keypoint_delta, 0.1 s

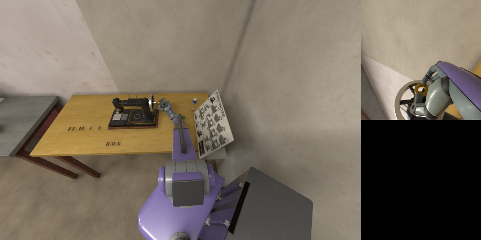R -163 676 691, -84 -54 -7, 3 -17 98, 8, tips 17 26 105, 18 67 105, 7 32 69, -8 29 63, -17 30 56. Base. Head -55 52. Camera 1669, 0 79 61, 100 0 0

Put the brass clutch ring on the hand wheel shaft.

R489499501500500506500503490t500505498i501494497m500500501r500500499l501500501 B500500500
